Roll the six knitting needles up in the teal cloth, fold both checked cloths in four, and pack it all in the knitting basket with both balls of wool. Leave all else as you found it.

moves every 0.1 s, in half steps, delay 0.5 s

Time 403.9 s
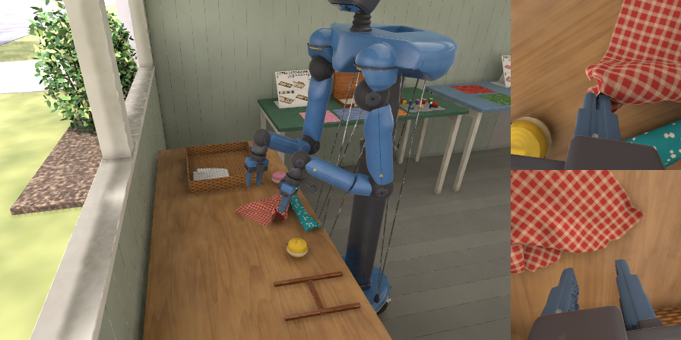C528 R491699585483598496412483455041e561670632 L522703542470595493543520588002e615669531

R473548471504468491500
R479544474503472492500
R482536479502476494500
R488526485502482497500
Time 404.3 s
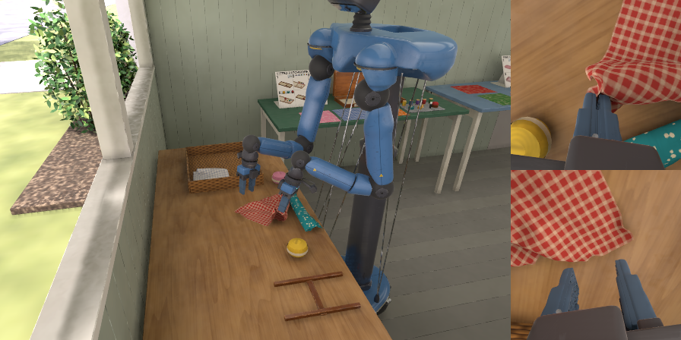C528 R485704579490599497424490435041e552668626 L522703542470595493543520588002e615669531

R495512492
R499504497500498500500
R500500500
hold
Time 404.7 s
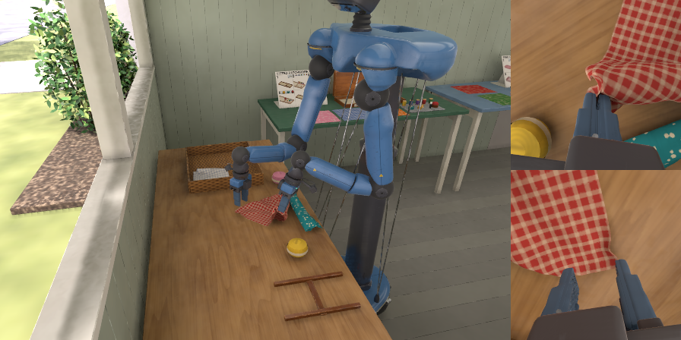C528 R479714573498600499442498419041e544665620 L522703542470595493543520588002e615669531

hold
hold
R500510500
R501520498
